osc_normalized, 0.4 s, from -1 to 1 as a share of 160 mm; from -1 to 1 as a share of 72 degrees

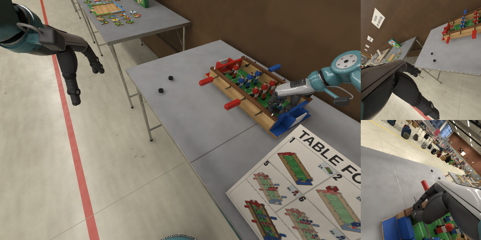R 599 -315 113, 0 0 -100, 32 95 0, 10, tips 15 28 124, 16 63 125, 7 44 63. L 447 244 319, -3 0 -100, -100 0 3, 96, tips 15 12 123, 21 -106 124, 4 -106 125. Base. Camera 160 6 555, 63 5 -77, 8 -100 0

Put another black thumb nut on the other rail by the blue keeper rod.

[0.003, -0.001, -0.032, 0.003, 0.000, 0.000, 1.00, 0.008, -0.002, 0.004, 0.000, 0.000, 0.000, 0.000, 0.000, 0.000, 0.000, 0.000, 0.000, 0.000, 0.000, 0.000, -1.00, 0.000, 0.000, 0.000, 0.000, 0.000, 0.000, 0.000, 0.000, 0.000, 0.000, 0.000, 0.000]
